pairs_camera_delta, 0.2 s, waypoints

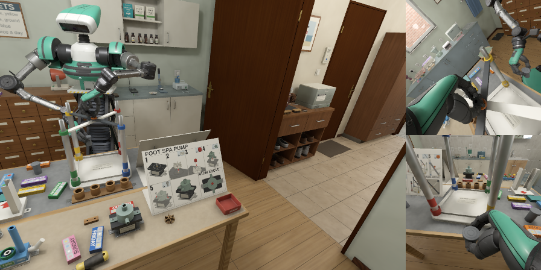R -753 27 1336, 48 70 53, 28 45 -85, 20, tips 15 27 124, 23 62 125, 6 62 125, -10 43 56, -22 42 51. L -569 -112 1052, -9 89 44, 97 -3 26, 18, tips 15 -29 124, 23 -59 125, 6 -66 125, -10 -43 56, -22 -42 51. Base. Camera 772, 8 -89 -44

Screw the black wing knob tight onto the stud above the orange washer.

R: position x=+0 y=+0 z=+0 grip=-15 thumb thumb_x=+2 thumb_y=+19 thumb_z=-5 index index_x=-2 index_y=-11 index_z=-4 middle middle_x=-1 middle_y=-8 middle_z=-3 ring ring_x=+0 ring_y=+0 ring_z=+0 little little_x=+0 little_y=+0 little_z=+0 | L: position x=-1 y=+0 z=+0 rotation rx=-1.1 ry=+11.6 rz=+5.7 grip=-15 thumb thumb_x=+0 thumb_y=-24 thumb_z=-9 index index_x=-1 index_y=+8 index_z=-3 middle middle_x=+0 middle_y=+15 middle_z=-6 ring ring_x=+0 ring_y=+0 ring_z=+0 little little_x=+0 little_y=+0 little_z=+0 | base forward=+0 left=+0 turn_left=+0.0
